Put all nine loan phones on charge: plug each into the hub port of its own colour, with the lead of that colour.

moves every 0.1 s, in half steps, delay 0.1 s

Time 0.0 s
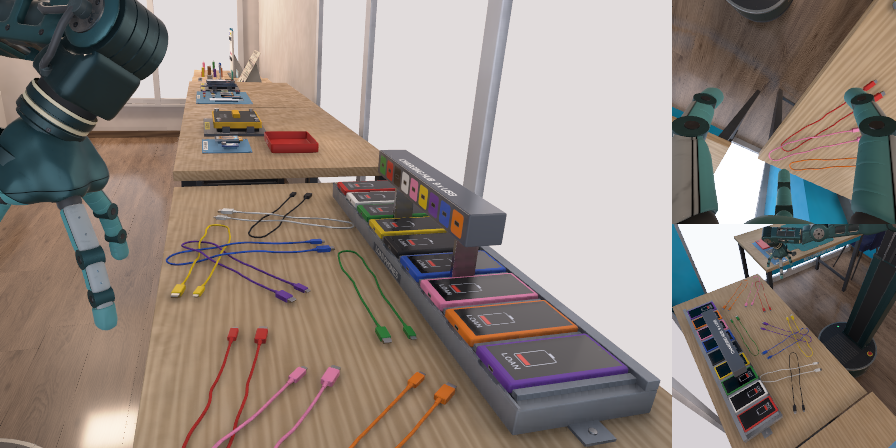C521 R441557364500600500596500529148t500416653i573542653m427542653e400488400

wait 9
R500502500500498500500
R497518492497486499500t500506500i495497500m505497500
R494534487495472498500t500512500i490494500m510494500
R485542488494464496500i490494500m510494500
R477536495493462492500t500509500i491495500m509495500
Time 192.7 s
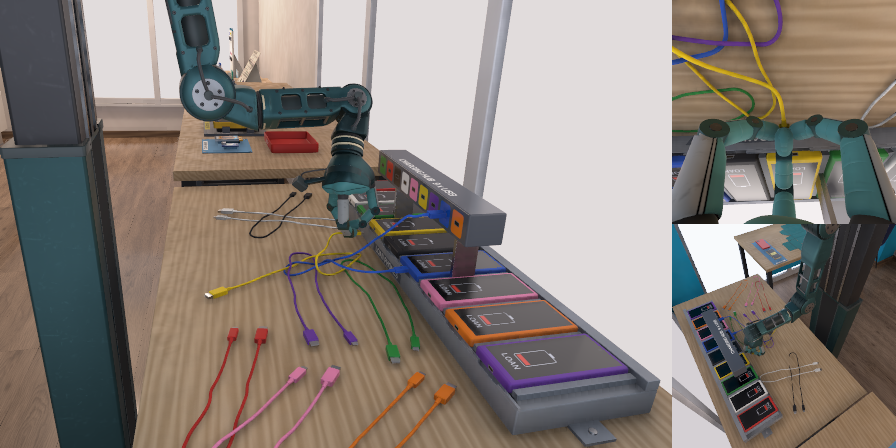C521 R520589483517598504532490594009t500486638i514508638m508496628e453524478

R527498516
R522498507
R517498505
R510500503
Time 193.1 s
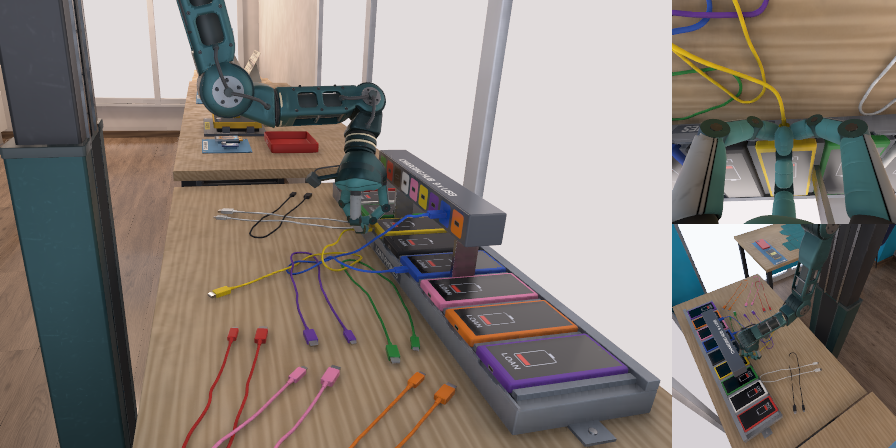C521 R524588485516599504532491594010t500486638i514508638m508495627e458523480

Rt500514490i482490486m502499498
R507500502499500498500t500515488i480488483m504497496
Rt500517486i478487480m506496493
Rt500520483i474485475m508495491
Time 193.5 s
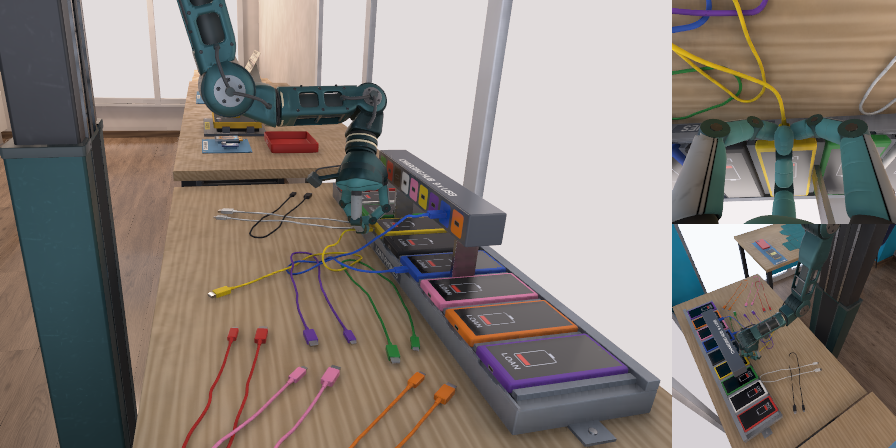C521 R524588485516599504532491594013t500486638i514508638m512493624e459523480

Rt500523480i471484470m508495490
Rm505497495
R508500504m502499500
R510500503m499500503
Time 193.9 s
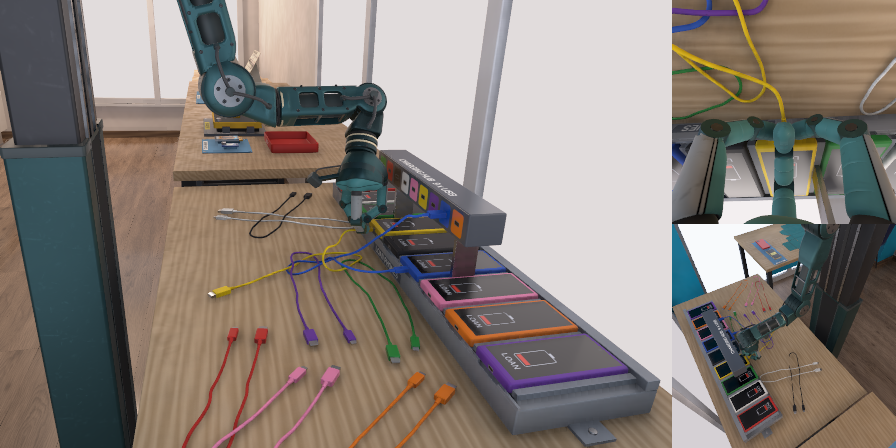C521 R524588485516599504533491594018t500486638i514508638m519489617e459523480

R512500504
R514498504
R518498504t500523479m500500499
R521498505
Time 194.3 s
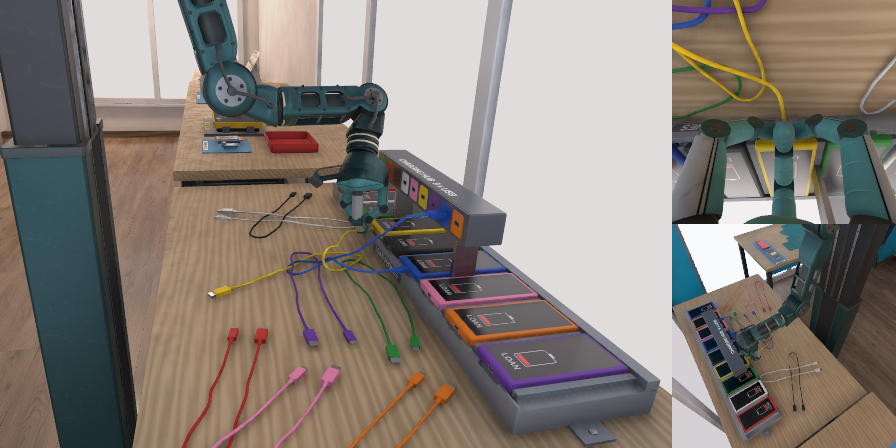C521 R525588486516599504532491594017t500486638i514508638m518490619e460522480

R521500505
R523498507
hold
R511500502
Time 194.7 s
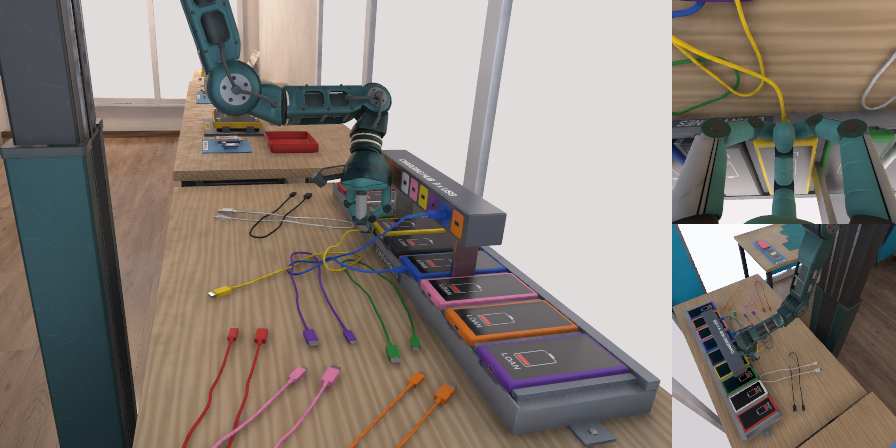C521 R527588486516599504532491594017t500486639i514508638m518490618e462522481

R500500500
R493500498
R490500497
Rt500520481i474486476m497502504
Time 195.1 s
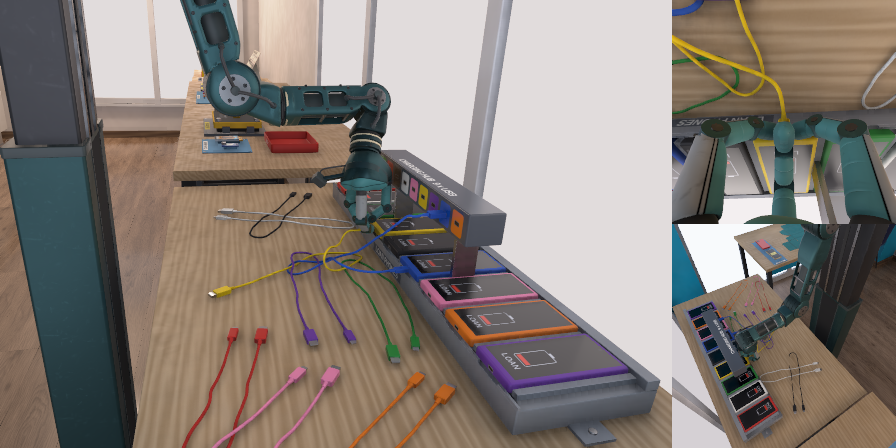C521 R527588486517599504532491594017t500486639i514508638m518490618e460522480

Rt500519482i475486477m497502505
Rt500521480i473485474m499501502
R495500498t500518485i477487480m501499498
R499500498t500507496i491495495m501499498
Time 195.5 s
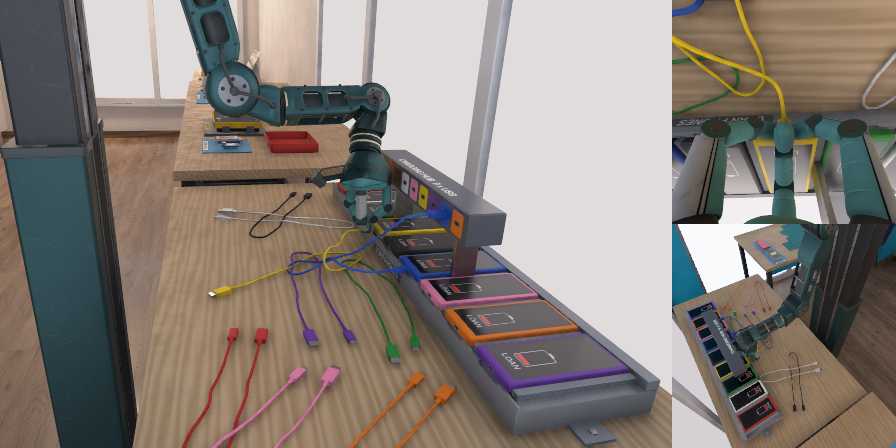C521 R527588486517598504532491594016t500486639i514508638m516491621e460522480

R502500499t500499500i500500501m500500499
R502500499501500497500t500498500i501501500m499501500
R498500501501500491500t500497500i502501500m498501501
R486492496502500487500t500497500i503502500m497502501
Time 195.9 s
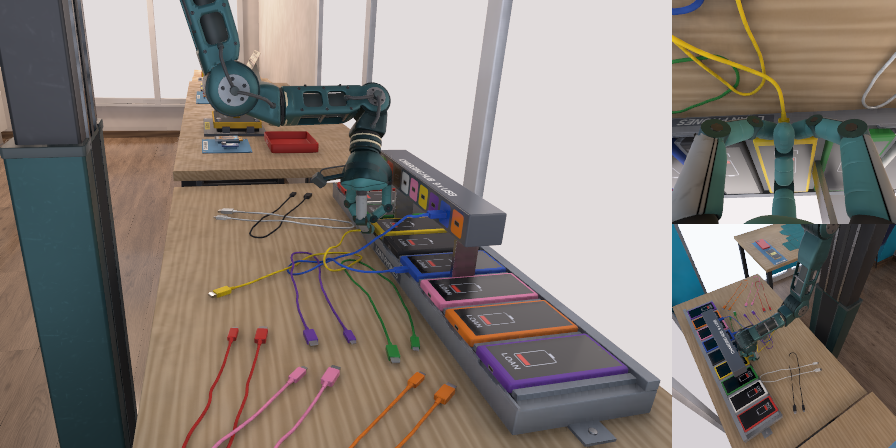C521 R527588486519598504532490594017t500485639i514508638m516491620e459523480

R472482493503500484500t500495499i505503499m486508508
R461466490504500482500t500492498i509505499m473515513
R454456489503500484500t500495498i506503498m472516513
R444452479502502489500i502501499m478513510
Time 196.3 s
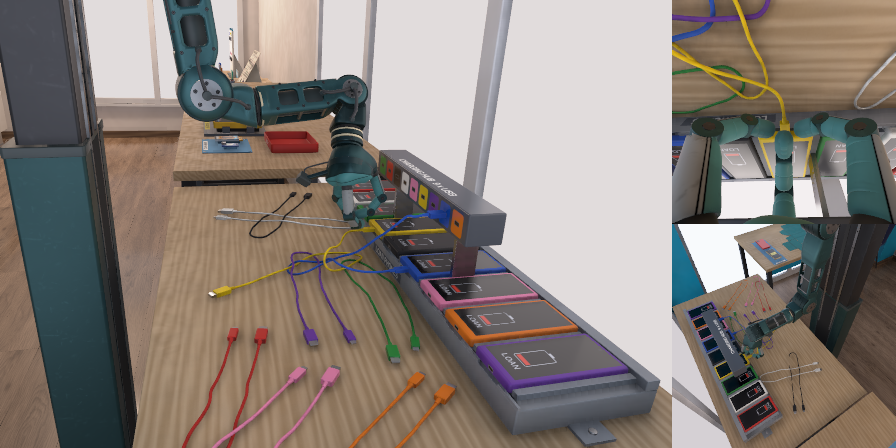C521 R520582484530595506531484594019t500477637i521512637m495503631e445525475

R438452467502504495500i498499499m487508505
R442456444501508497500t500501500
R453460425500512500500i498499500m496502501
R467464412498516501500m498501501
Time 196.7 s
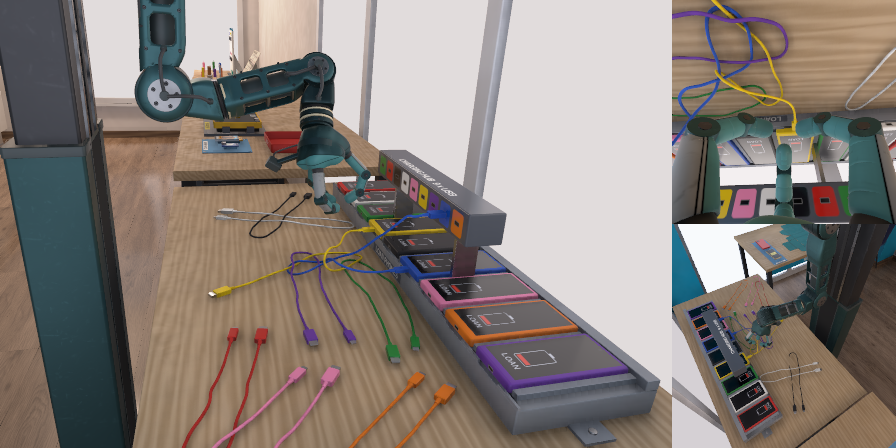C521 R508572474533594506535482592027t500478637i520511636m482510636e431524472

R478464408498518501500
R484466406497520499500
R486466405497520499500
R488470411498518501500
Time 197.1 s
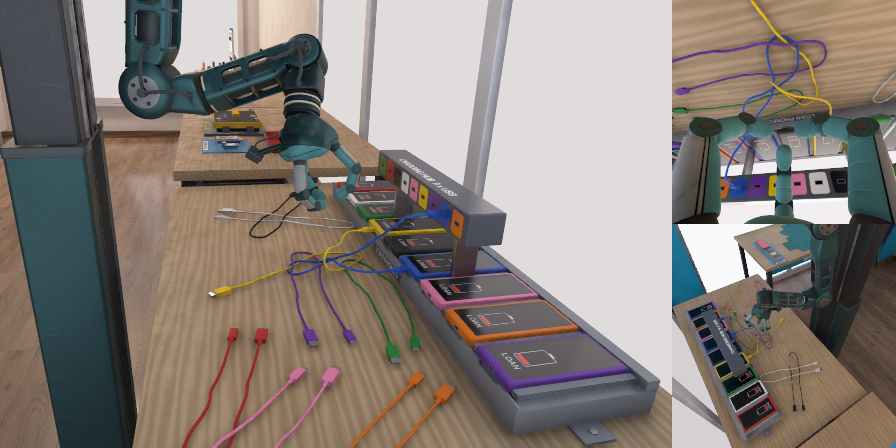C521 R504565454534594501547482586027t500478637i519511636m481511636e429524475

R489472419498516501500
R493478439498512501500
R496486459498508501500
R497494480
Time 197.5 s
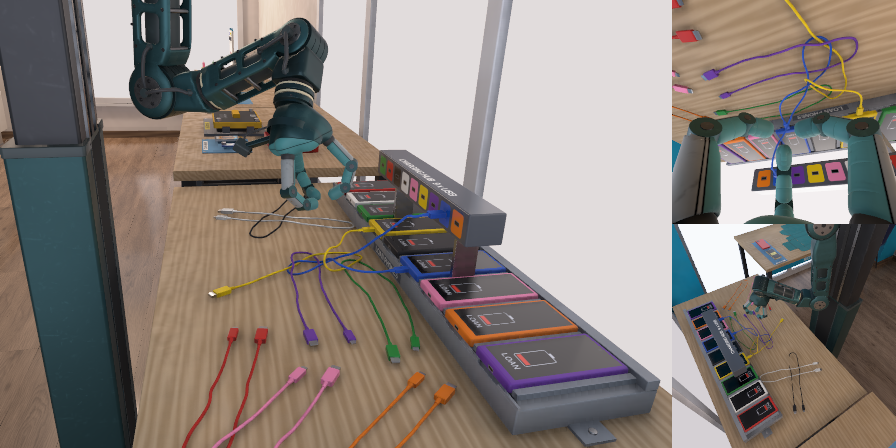C521 R502560441534594498554482582027t500478637i519511636m481511636e433524477

hold
hold
hold
R500504500
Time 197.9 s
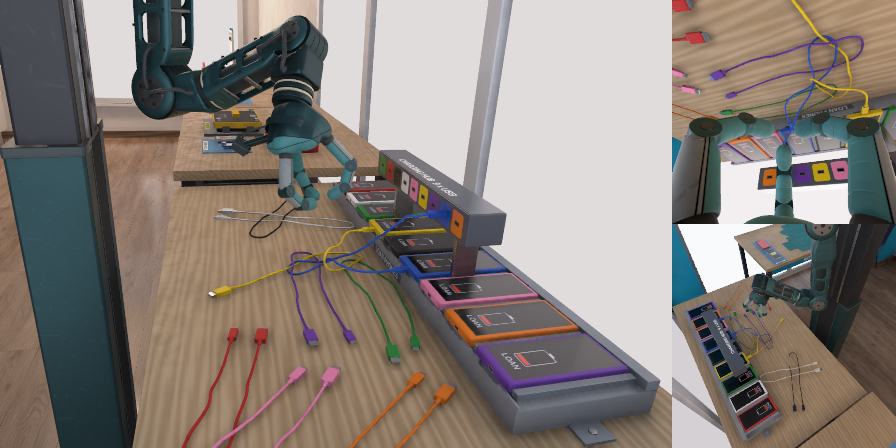C521 R502560440534594497555483582027t500478637i519511636m481511636e433524477

R502518499e500518500
R502534499e500536500
R500544500e500546500
R500542500e500544500
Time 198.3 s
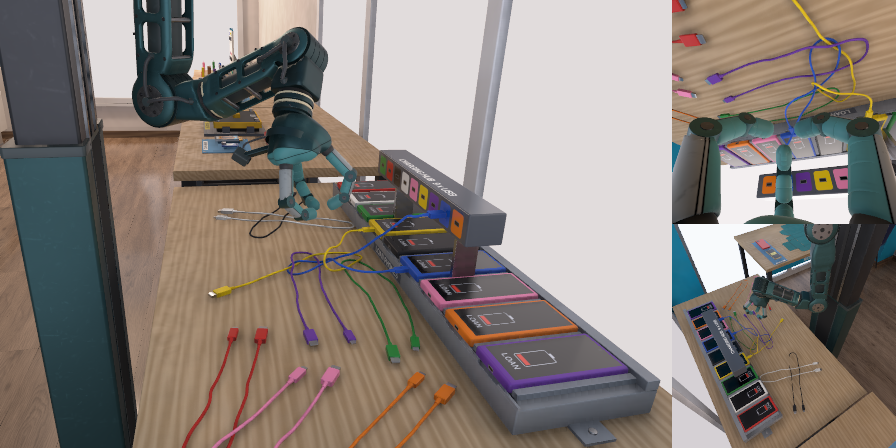C521 R502566440534594497555483582027t500478637i519511636m481511636e433530477

R500534500e500538500
R500516500e502522499
hold
hold
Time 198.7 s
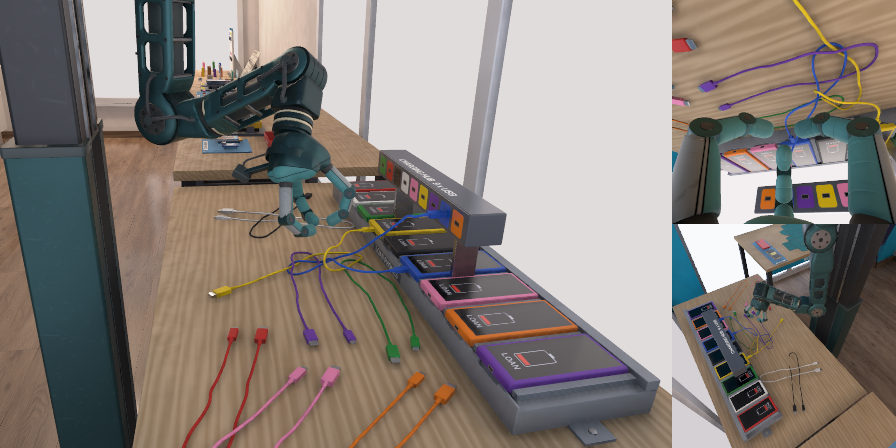C521 R502571440534594497555483582027t500478637i519511636m481511636e433535477

hold
hold
R505502479501516497500
R513504453502532493500
R520506425505548490500
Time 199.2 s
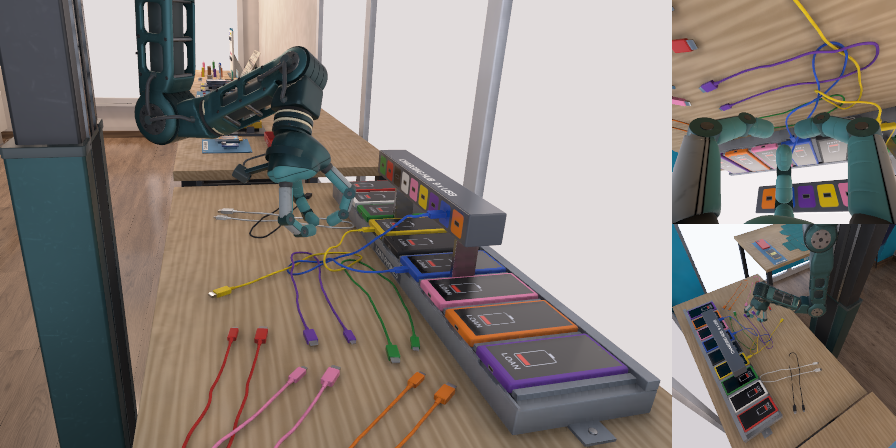C521 R503571437535594495560482578027t500478637i519511636m481511636e436535476

R525508409504560486500
R528506399503568484500
R528506397499570485500
R530506398497570484500
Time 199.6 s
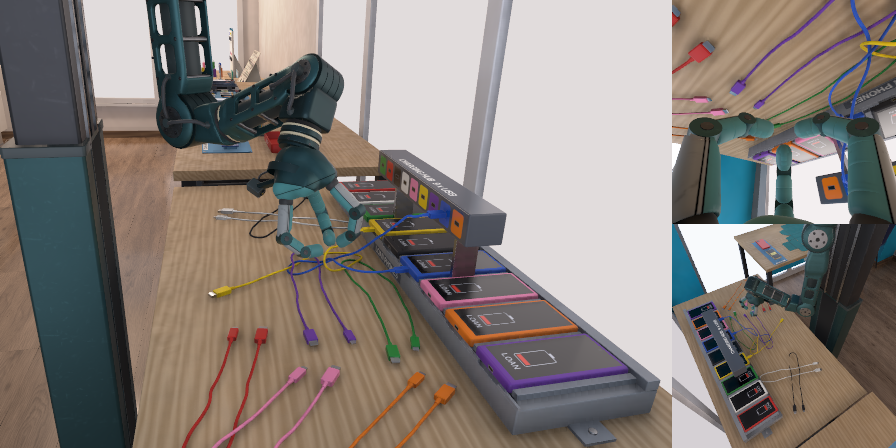C521 R508572417539590481585472545027t500478637i519511636m481511636e449535469

R536506403492570484500
R543506411487570486500
R551508423485570488500
R561512445483570493500
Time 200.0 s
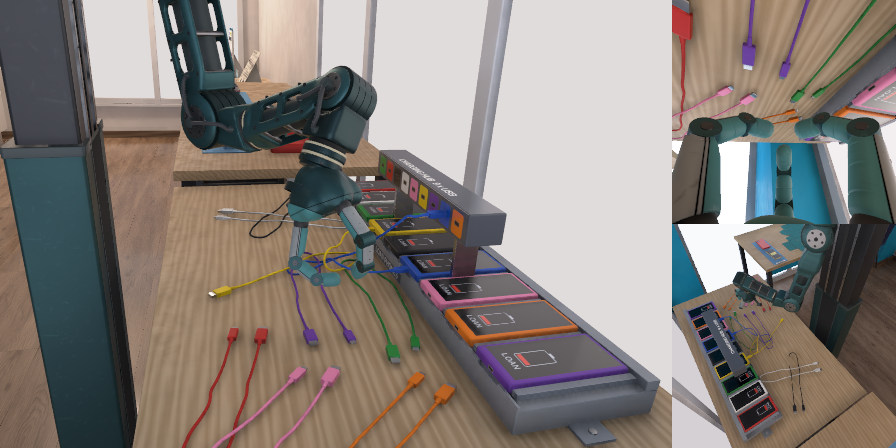C521 R516574397533584457593464501027t500478637i519511636m481511636e463531458

R567520468484566497500
R552540503499544509500
R531558527514522516500
R511554532519506517500
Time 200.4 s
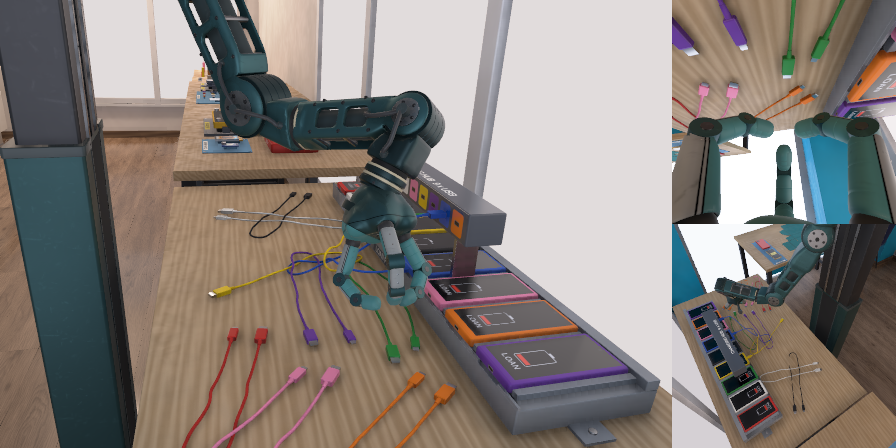C521 R527580392511582443588465467027t500478637i519511636m481511636e480523451

R503538522517500513500
R499520509
R499508503505500502500
hold
